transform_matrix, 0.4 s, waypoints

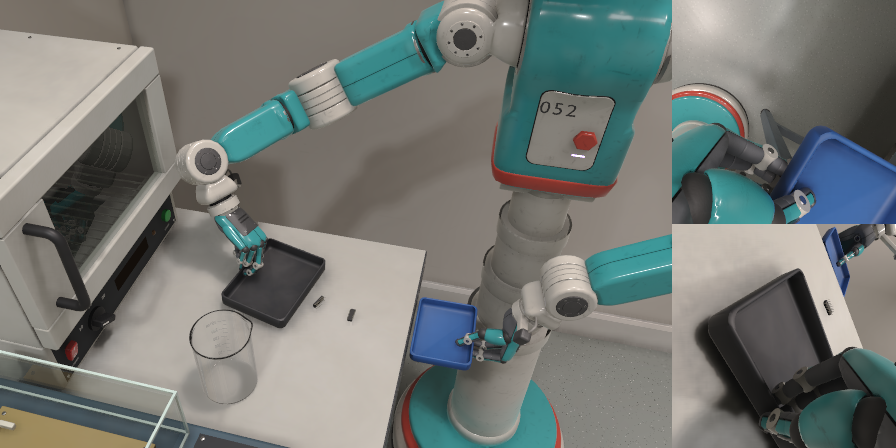R 263 -410 19, 20 -12 -97, 21 98 -8, 0, tips 6 28 82, 12 36 83, 0 36 82, -6 28 37, -14 27 33. L 303 -91 -15, 1 -94 -34, -13 -34 93, 0, tips 11 -25 81, 14 -34 83, 3 -34 82, -8 -33 80, -18 -33 71. Camera 845 -122 671, -72 -19 -67, -25 97 -1
right matrix: -0.957 0.205 0.204 0.263 0.184 0.976 -0.119 -0.410 -0.223 -0.076 -0.972 0.019; gripper: 0.000; thumb: 0.006 0.028 0.082; index: 0.012 0.036 0.083; middle: 0.000 0.036 0.082; ring: -0.006 0.028 0.037; little: -0.014 0.027 0.033
left matrix: 0.992 -0.128 0.009 0.303 -0.036 -0.340 -0.940 -0.091 0.123 0.932 -0.342 -0.015; gripper: 0.000; thumb: 0.011 -0.025 0.081; index: 0.014 -0.034 0.083; middle: 0.003 -0.034 0.082; ring: -0.008 -0.033 0.080; little: -0.018 -0.033 0.071

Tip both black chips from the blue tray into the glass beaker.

right matrix: -0.958 0.205 0.202 0.263 0.183 0.976 -0.121 -0.410 -0.222 -0.079 -0.972 0.019; thumb: 0.007 0.051 0.070; index: 0.013 0.023 0.077; middle: 0.003 0.026 0.077; ring: -0.007 0.028 0.037
left matrix: 0.990 -0.140 0.013 0.303 -0.035 -0.333 -0.942 -0.091 0.137 0.932 -0.335 -0.015; thumb: 0.009 -0.043 0.073; index: 0.012 -0.016 0.073; middle: 0.003 -0.032 0.081; ring: -0.007 -0.031 0.079; little: -0.016 -0.029 0.070
